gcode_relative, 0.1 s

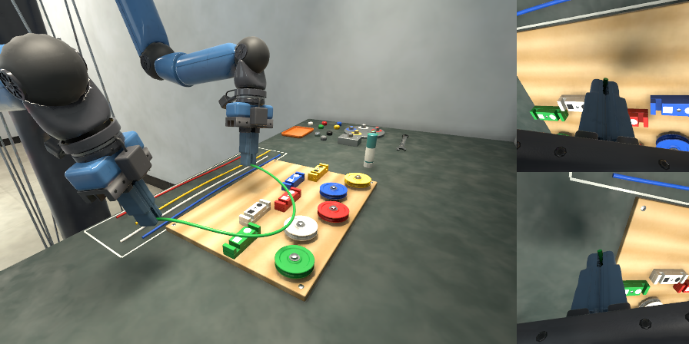R 563 -76 91, 7 28 -96, -45 87 22, 4. L 548 180 92, 11 -26 -96, 32 92 -22, 4. Camera 920 -237 319, -58 70 -42, 78 62 -4

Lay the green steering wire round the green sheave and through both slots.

T1 G91 G1 X9.2 Y5.3 Z-0.7 A1.4 B0.2 C-3.8 S0.4
T2 G91 G1 X10.2 Y-15.5 Z0.0 A-1.8 B-0.3 C3.6 S0.0
